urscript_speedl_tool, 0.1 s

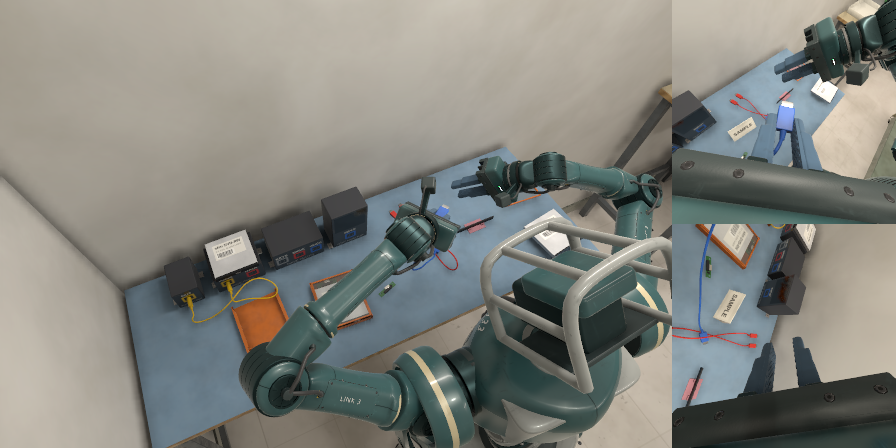R 266 851 657, -71 64 29, -59 -77 24, 23. L 183 760 515, 43 64 64, 84 -1 -55, 19. Base. Camera 1196, -3 83 55, 100 4 0

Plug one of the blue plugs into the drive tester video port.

speedl(in_tool([0.000, 0.000, 0.000, 0.00, 0.00, 0.00]), a=5) # right
rq_move(202) # right
speedl(in_tool([0.000, 0.000, 0.000, 0.00, 0.00, 0.00]), a=5) # left
rq_move(255) # left
set_base([0.000, 0.000, 0.00])
